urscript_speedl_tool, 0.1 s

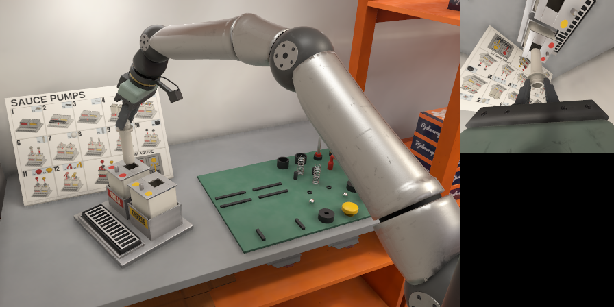R -259 398 891, -47 87 16, -32 0 -95, 27. Camera 1458, 0 48 88, 100 1 0

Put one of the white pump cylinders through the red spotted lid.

speedl(in_tool([0.019, 0.001, 0.034, 0.00, 0.00, 0.00]), a=5)
rq_move(218)
